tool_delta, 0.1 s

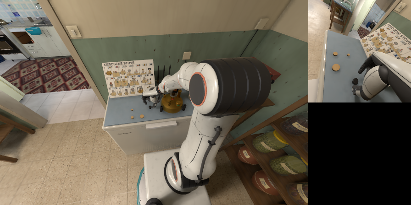R -36 645 519, 0 100 0, -85 0 53, 29, tips 21 31 176, 21 103 178, 9 62 105, -14 57 94, -30 56 85. Base. Head -8 50. Camera 708, 0 77 64, 100 0 0

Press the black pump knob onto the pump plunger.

R498500504500500500498t500503500i500497500m500500500r500500500l500500500 B500500500
